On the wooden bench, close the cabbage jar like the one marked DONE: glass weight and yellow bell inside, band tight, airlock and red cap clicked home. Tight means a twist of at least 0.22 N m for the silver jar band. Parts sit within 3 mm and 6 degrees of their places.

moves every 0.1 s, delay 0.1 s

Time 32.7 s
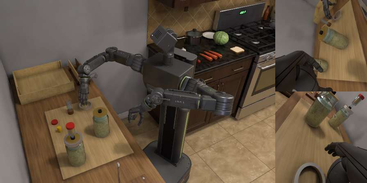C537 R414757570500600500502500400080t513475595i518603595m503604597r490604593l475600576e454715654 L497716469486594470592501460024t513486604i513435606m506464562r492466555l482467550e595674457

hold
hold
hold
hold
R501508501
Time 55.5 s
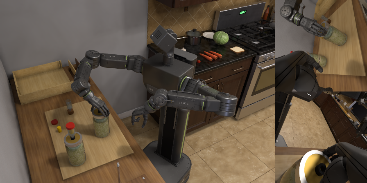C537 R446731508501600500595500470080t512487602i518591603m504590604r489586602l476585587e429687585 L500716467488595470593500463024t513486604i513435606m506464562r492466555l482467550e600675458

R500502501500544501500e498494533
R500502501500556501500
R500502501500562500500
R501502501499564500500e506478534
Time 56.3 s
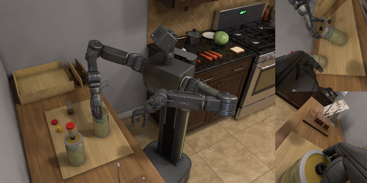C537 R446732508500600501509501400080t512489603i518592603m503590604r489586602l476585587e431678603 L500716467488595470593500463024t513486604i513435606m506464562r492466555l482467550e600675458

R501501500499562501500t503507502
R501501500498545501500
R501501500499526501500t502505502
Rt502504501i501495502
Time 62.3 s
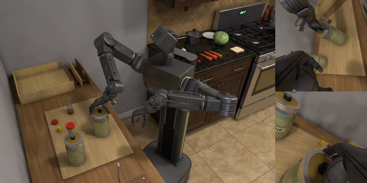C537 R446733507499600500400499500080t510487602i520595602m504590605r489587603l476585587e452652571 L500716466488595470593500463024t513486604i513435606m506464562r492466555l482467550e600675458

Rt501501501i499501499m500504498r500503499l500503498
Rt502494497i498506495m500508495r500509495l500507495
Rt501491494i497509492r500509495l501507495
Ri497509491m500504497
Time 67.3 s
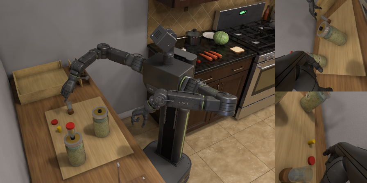C537 R390738553468594508476500403064t513488603i513590603m505540574r491537572l481540577e440701639 L500716467488595470593500463024t513486604i513435606m506464562r492466555l482467550e600675458

Rm500499497r500499496l501500493
Rr500500496l500501497
Rl500500499
Rr500500498
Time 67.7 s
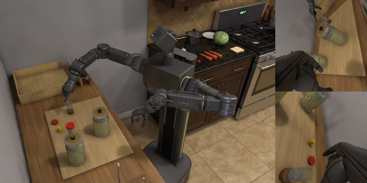C537 R390738553468594508476500403061t513490603i513590603m505537563r492534558l482532552e440701639 L500716467488595470593500463024t513486604i513435606m506464562r492466555l482467550e600675458

Rr500500499l500500499
hold
Rt500504501i500496501
R501504500t500512502i500487502
R499510501t500515502i500485502
R497517501t500518502i500482502m500500498r500500499l501500499
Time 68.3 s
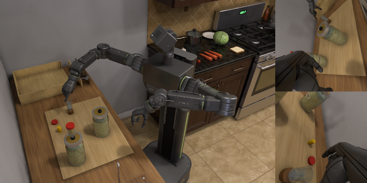C537 R390738553468594508476500403050t513496604i513581605m505537563r492534556l482533550e440701639 L500716467488595470593500463024t513486604i513435606m506464562r492466555l482467550e600675458

R496523502t500501500i500498500m500500499r500500499l501500500
R497524502t500501499i500499499r500499500
R498520502m500500501r500500501
R499513501i500499500
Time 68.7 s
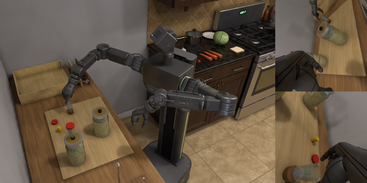C537 R388746553468594508476500403038t513504605i513573605m505537562r492534555l483533550e440701639 L500716467488595470593500463024t513486604i513435606m506464562r492466555l482467550e600675458

Rt500501500
Rt500501500
hold
hold
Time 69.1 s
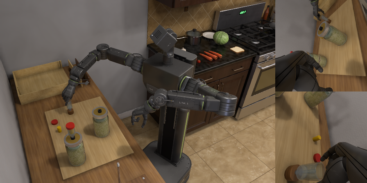C537 R388748553468594508476500403036t513506604i513573606m505537562r492534556l483533550e439702639 L500716467488595470593500463024t513486604i513435606m506464562r492466555l482467550e600675458

Rt500503500i500497500
Rt500509500i500492500
Rt500512500i500489500
Rt500511500i500489500
Rt500509500i500494500
Rt500498500i500498500
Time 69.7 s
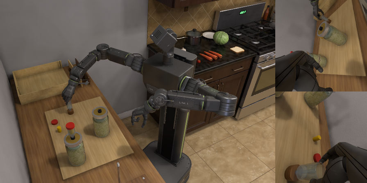C537 R388748553468594508476500403021t513516605i513563606m505537562r492534556l483533550e439702639 L500716467488595470593500463024t513486604i513435606m506464562r492466555l482467550e600675458

Rt500502499i500494498m500500499r500500499
Rt501507498i501489497m500500497r500500497l500500498
R501497500t501512497i501488497
R501489500i501490498m500500497
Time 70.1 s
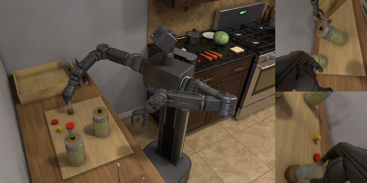C537 R388748553468594508476500403020t513515604i513560605m505537561r492534555l483533550e439702639 L500716467488595470593500463024t513486604i513435606m506464562r492466555l482467550e600675458

R501478500t500513498i501490498m500500497r500500498l501500498
R501467500t500512498i501489498r500500498
R502461501m500500497r500500498l501500498
R502464501
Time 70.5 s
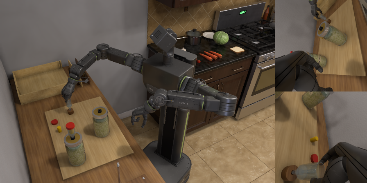C537 R388743553468594508476500403019t513517604i513560605m505537558r492534552l483533547e439701639 L500716467488595470593500463024t513486604i513435606m506464562r492466555l482467550e600675458

R502472500m500500498r500500498l500500498
R501483500m500500498r500500498
hold
Rm500501498r500501498l500501499
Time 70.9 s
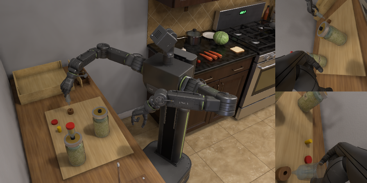C537 R388733553468594508476500403019t513517604i512560605m505537555r492533550l483533545e439700639 L500716467488595470593500463024t513486604i513435606m506464562r492466555l482467550e600675458

hold
hold
R505490498500498500500
R510480495500496500500r499501499l500501499
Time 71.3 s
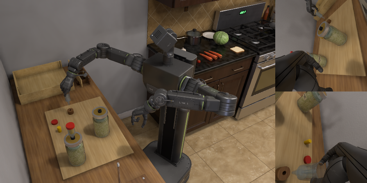C537 R388733553468594508476500403019t513517604i512560605m505538553r492534548l482534544e439699639 L500716467488595470593500463024t513486604i513435606m506464562r492466555l482467550e600675458

R519467488500492500500
R528459481500488500500
R537455474500486500500
R544455469500484500500
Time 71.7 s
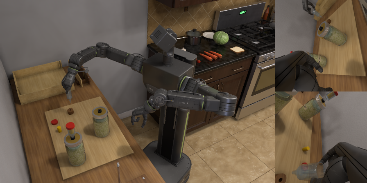C537 R393722549467594505486500401019t513517604i512560605m505538553r491535548l482535543e438697637 L500716467488595470593500463024t513486604i513435606m506464562r492466555l482467550e600675458

R548458466500484500500r500501499
R551461464500483500500
R553464463500483500500
R555468461500483500500
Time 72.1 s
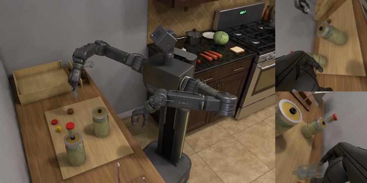C537 R408709537467594499503500400019t513517604i512560605m505538553r491536547l482535543e436690631 L500716467488595470593500463024t513486604i513435606m506464562r492466555l482467550e600675458

R556472460500483500500e495471468
R557475460500483499500e497470466
R558479459500483499500e498471464
R558483459500484499500e499473462
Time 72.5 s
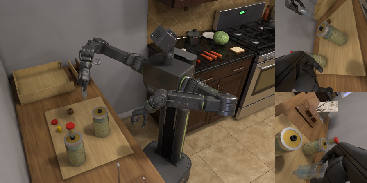C537 R426700524467594493522501402019t513517604i512560605m505538553r491536547l482535543e434681621 L500716467488595470593500463024t513486604i513435606m506464562r492466555l482467550e600675458

R556492461499484500500e500477462
R550501464499486500500
R537509474499489500500
R523514484499493499500
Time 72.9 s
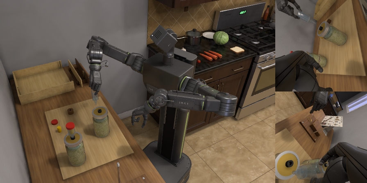C537 R443698511469594488538501408019t513517604i512560605m505538553r491536547l482535543e434673609 L500716467488595470593500463024t513486604i513435606m506464562r492466555l482467550e600675458

R512512493
hold
hold
hold
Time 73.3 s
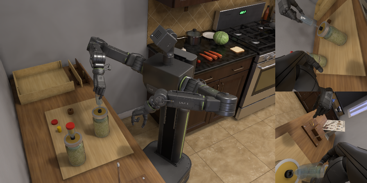C537 R447701508470594486542500409019t513517604i512560605m505538553r491536547l482535543e433673605 L500716467488595470593500463024t513486604i513435606m506464562r492466555l482467550e600675458

hold
R499504502
R498510502
R498514502
R499515502
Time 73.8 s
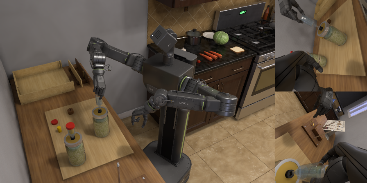C537 R447703508470594486542500409019t513517604i512560605m505538553r491536547l482535543e433674606 L500716467488595470593500463024t513486604i513435606m506464562r492466555l482467550e600675458

R500515501
R501513501
R501509501
hold
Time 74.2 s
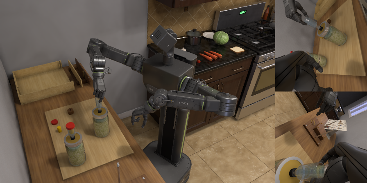C537 R446708508470594486542500409019t513517604i512560605m505538553r491536547l482535543e432676606 L500716467488595470593500463024t513486604i513435606m506464562r492466555l482467550e600675458

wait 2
R501500501
hold
Rt499511498
hold
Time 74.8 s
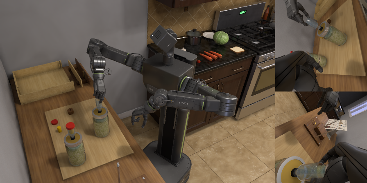C537 R446709508470594486542500409019t512517604i512560605m505538553r491536547l482535543e432676606 L500716467488595470593500463024t513486604i513435606m506464562r492466555l482467550e600675458

R500500501
hold
hold
hold
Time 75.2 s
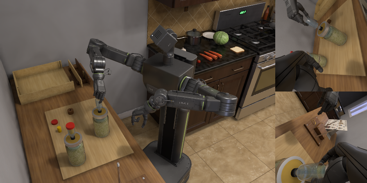C537 R446709508470594486542500409019t511517604i512560605m505538553r491536547l482535543e432677607 L500716467488595470593500463024t513486604i513435606m506464562r492466555l482467550e600675458

Rt501506499i501494499
Rt501500500i500499500
Rt500499500i500501500
Rt500498500i500502500
Rt500498500i500502500
Rt500497500i500503500
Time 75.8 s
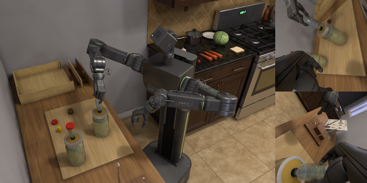C537 R446709508470594486542500409022t511515604i512562605m505538553r491536547l482535543e432677607 L500716467488595470593500463024t513486604i513435606m506464562r492466555l482467550e600675458

Rt500492500i500508500m500499503r500500502l500500502
Rt501494500m500500505r500499503l500499503
Rm500500505r500498506l500498505
Rm500500505
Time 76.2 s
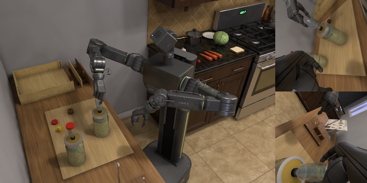C537 R446709508470594486542500409032t512509604i512570605m505537557r491535549l482534545e432677607 L500716467488595470593500463024t513486604i513435606m506464562r492466555l482467550e600675458

Rm500499504r500500503l500500502
Rm500499504r500500502l501500501
R501494501r500500502l501500501
R502485502
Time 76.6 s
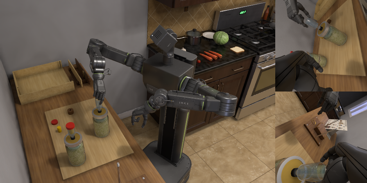C537 R446709508470594486542500409033t512508604i512570605m505537562r492534554l482533548e432677607 L500716467488595470593500463024t513486604i513435606m506464562r492466555l482467550e600675458

R498475502500501501500l500500501e504489499
R488467503500503501500r500500501l500500501e505487499
R473473503500505501500
R456491503500507501500
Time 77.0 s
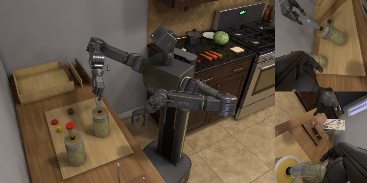C537 R444701509469594487541500409033t512508604i512570605m505536562r492534555l482533550e433674607 L500716467488595470593500463024t513486604i513435606m506464562r492466555l482467550e600675458

R445512502500509501500
R441529502500510501500
R442538502500510502500
R444544502499510502500e495517503
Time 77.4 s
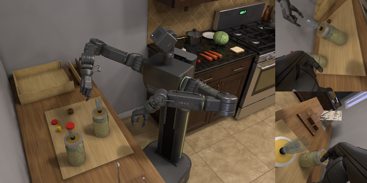C537 R427705509468594490532500405033t512508604i512570605m505536562r492534555l482533550e432677608 L500716467488595470593500463024t513486604i513435606m506464562r492466555l482467550e600675458

R446547502499510502500
R447549502499511502500
R448551502500511502500
R449552501500511502500
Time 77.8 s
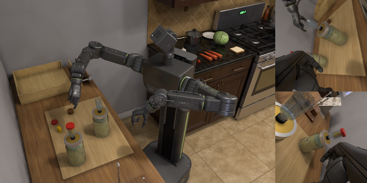C537 R409720510466594493521500402033t512508604i512570605m505536562r492534555l482533550e430683608 L500716467488595470593500463024t513486604i513435606m506464562r492466555l482467550e600675458

R451553501500510502500
R453555501499510502500
R456554501499510502500e495518483
R460553501499509502500e496517482
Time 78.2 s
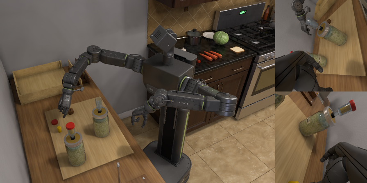C537 R393737510464593497510500400033t512508604i512570605m505536562r492534556l482533550e428689605 L500716467488595470593500463024t513486604i513435606m506464562r492466555l482467550e600675458

R469546501500507502500
R481538501500505502500
R491526501
hold
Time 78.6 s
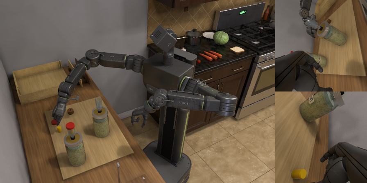C537 R383752510463593500502500400033t512508604i512570605m505536562r492534556l482533550e427694600 L500716467488595470593500463024t513486604i513435606m506464562r492466555l482467550e600675458

hold
R501501500
hold
hold
hold
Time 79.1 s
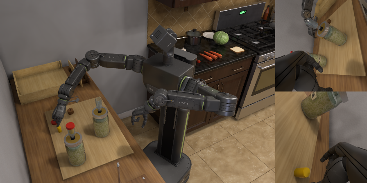C537 R382754510462593500501500400033t512508604i512570605m505536562r492534556l482533550e427695600 L500716467488595470593500463024t513486604i513435606m506464562r492466555l482467550e600675458

hold
hold
R502498500
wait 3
R500505501t500504500i500497500
R499512501i501497500
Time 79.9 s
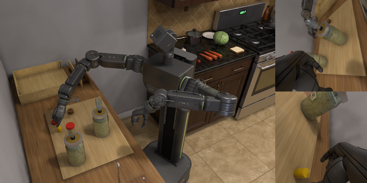C537 R382754510462593500501500400033t512508604i512570605m505536562r492534556l482533550e427695599 L500716467488595470593500463024t513486604i513435606m506464562r492466555l482467550e600675458

R498520500t501509500i501492500m500500498r500500498l500500499
R497524500t500501500i500499500m501500500r500499500l501500500
R497523500t500505500i500495500m500500499r500500499
R498519501t500498500i500502500m500500501r500500501l500500501
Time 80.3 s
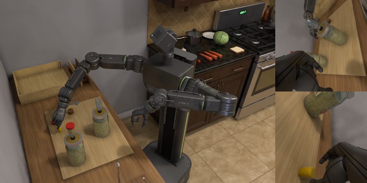C537 R381760510462593500501500400024t513514604i513565605m506536562r492534555l482533549e427698598 L500716467488595470593500463024t513486604i513435606m506464562r492466555l482467550e600675458

R499511501
hold
hold
hold
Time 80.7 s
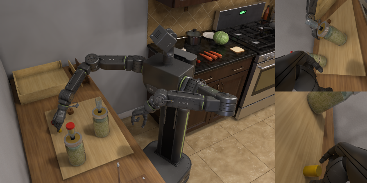C537 R380764510462593500501500400026t513512604i513567605m505537562r492534556l482533550e427700597 L500716467488595470593500463024t513486604i513435606m506464562r492466555l482467550e600675458

hold
Rt500506500i500494500
Rt500512500i500489500
Rt500512500i500488500
Rt500511500i500489500
Rt500502499i500496499
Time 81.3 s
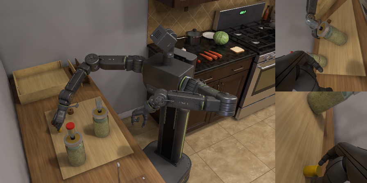C537 R380764510462593500501500400013t513521604i513558605m505536562r492534556l482533550e427700597 L500716467488595470593500463024t513486604i513435606m506464562r492466555l482467550e600675458

Rt501505498i501493497m500500498r500500498l501500498
R501494501t501507498i502492497m500500497
R501485501t501509498i501492498r500500497
R504472500500499500500m500500497l501500498e501487503
